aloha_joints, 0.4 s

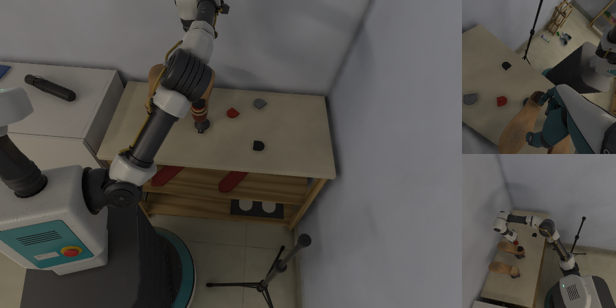R joints -11 141 61 -41 102 -4, 470 -477 296, 39 -18 -90, -89 19 -42, 43, tips 15 7 124, 15 86 125, 6 44 74, -9 40 66, -22 39 59. Torso joints 191. Base. Camera -312 -372 922, 53 -15 -84, -23 -97 3
[-0.200, 2.454, 1.062, -0.724, 1.783, -0.062, 0.44, 0.015, 0.007, 0.124, 0.015, 0.086, 0.125, 0.006, 0.044, 0.074, -0.009, 0.040, 0.066, -0.022, 0.039, 0.059, 0.191, 0.000, 0.000, 0.000]

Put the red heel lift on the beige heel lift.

[-0.353, 2.413, 0.836, -0.526, 1.880, 0.293, 0.45, 0.015, 0.006, 0.124, 0.015, 0.085, 0.125, 0.006, 0.044, 0.074, -0.009, 0.040, 0.066, -0.022, 0.039, 0.059, 0.191, 0.000, 0.000, 0.000]
